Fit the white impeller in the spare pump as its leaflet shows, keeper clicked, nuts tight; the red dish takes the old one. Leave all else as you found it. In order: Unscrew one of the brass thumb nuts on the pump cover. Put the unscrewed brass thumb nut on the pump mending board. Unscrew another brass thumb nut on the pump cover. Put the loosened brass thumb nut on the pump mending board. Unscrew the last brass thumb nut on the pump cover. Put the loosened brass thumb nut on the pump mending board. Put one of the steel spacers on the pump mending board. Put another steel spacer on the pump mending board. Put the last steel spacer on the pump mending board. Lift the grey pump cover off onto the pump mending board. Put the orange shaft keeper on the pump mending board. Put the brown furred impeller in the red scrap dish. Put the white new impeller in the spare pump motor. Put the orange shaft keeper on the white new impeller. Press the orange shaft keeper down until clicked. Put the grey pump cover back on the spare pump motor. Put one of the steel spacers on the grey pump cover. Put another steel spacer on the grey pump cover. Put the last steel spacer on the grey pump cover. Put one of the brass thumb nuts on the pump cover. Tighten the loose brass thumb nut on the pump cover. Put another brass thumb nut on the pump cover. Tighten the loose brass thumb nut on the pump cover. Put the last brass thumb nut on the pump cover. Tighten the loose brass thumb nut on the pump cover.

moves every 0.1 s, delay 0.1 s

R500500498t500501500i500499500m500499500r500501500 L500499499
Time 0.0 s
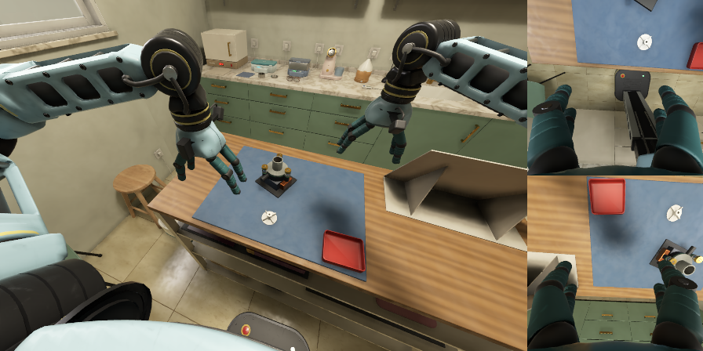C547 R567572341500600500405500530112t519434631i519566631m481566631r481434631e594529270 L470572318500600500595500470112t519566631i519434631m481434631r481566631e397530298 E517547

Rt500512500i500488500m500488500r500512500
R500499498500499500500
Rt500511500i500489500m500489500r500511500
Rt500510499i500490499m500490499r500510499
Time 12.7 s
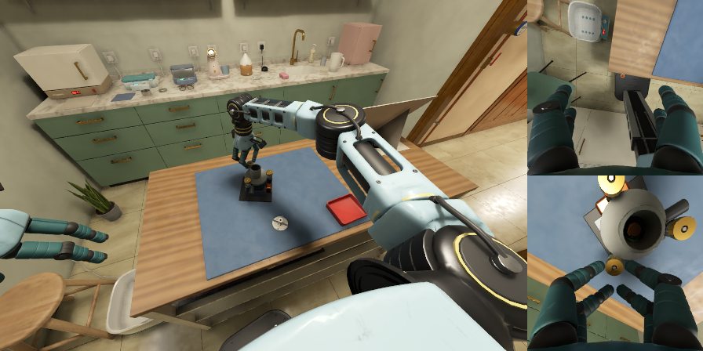C547 R483617382500600499430500429029t519477631i519522631m481513629r481487629e539551330 L417572272500600500588500547112t519566631i519434631m481434631r481566631e380530206 E472547

R510499503500563500500t500501500m500507502r500493502
R511499502501563500500
R512499500500563500500
R511499498500559500500
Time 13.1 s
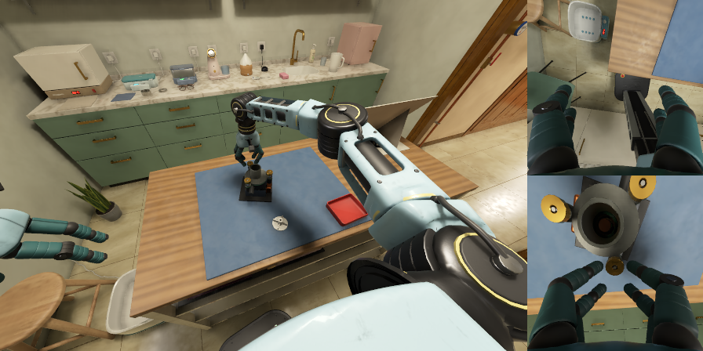C547 R486617384500600500400500494030t519477631i519523631m481521631r481479631e541550330 L417572272500600500588500547112t519566631i519434631m481434631r481566631e380530206 E472547

R508500497500542500500m500501500r500499500
R505500498500523500500
hold
R501499499
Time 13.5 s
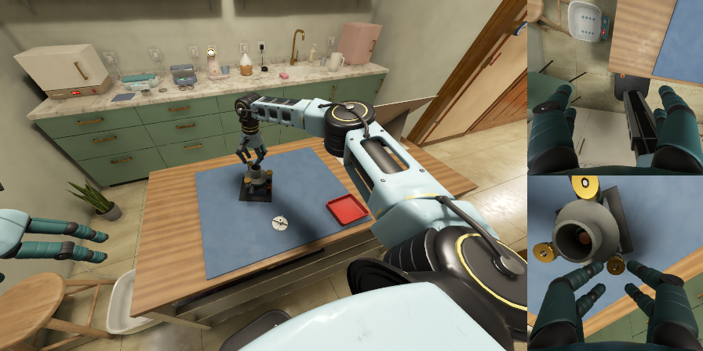C547 R488617383500600500408500539029t519477631i519523631m481522631r481478631e543550331 L417572272500600500588500547112t519566631i519434631m481434631r481566631e380530206 E472547

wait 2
Rt500505500i500496500m500495500r500505500
R500499499500498500500
Rt500505500i500496500m500495500r500505500
R500499499500498500500t500505500i500496500m500495500r500505500
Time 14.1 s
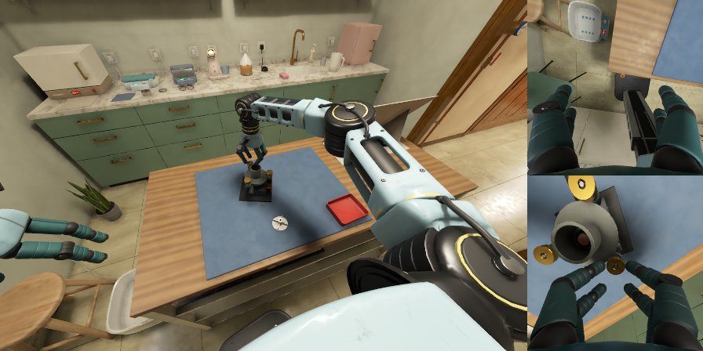C547 R488617383500600500408500539023t519481631i519520631m481519631r481481631e543550331 L417572272500600500588500547112t519566631i519434631m481434631r481566631e380530206 E472547

R501500499500498500500t500501500i500496500
R500500499500494500500t500503499i500496499m500496499r500504499
R497500499500478500500t500509496i500487495m500488495r500512495
R494499500500460500500t500515493i500478490m500480490r500520490
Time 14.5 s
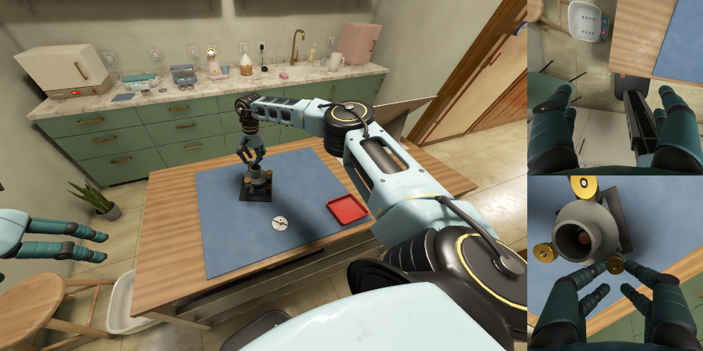C547 R488617383500600499406500535020t519483631i519519631m481514631r481486631e543550331 L417572272500600500588500547112t519566631i519434631m481434631r481566631e380530206 E472547

R492499499501446500500t500516493i500476489m500480490r500520490
R491499498501440501500t500516494
R491499496500439501500i500476490
R492499494500438500500
